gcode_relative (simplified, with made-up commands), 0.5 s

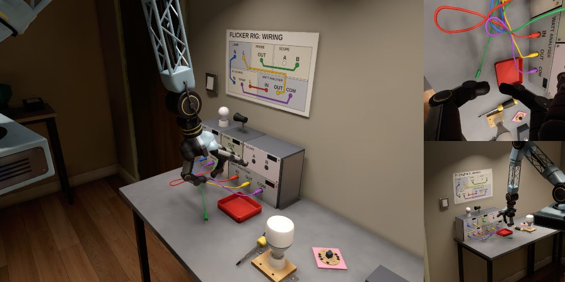R 619 -137 135, 25 -12 -96, 86 -42 28, 17, tips 0 -21 158, 30 124 157, 0 19 160, -30 125 157. Base. Camera -19 -688 620, 71 59 -38, 64 -77 -1

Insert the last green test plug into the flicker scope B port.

G91 G1 X-14.0 Y3.5 Z-28.1 A1.1 B1.4 C-20.0 S16.6
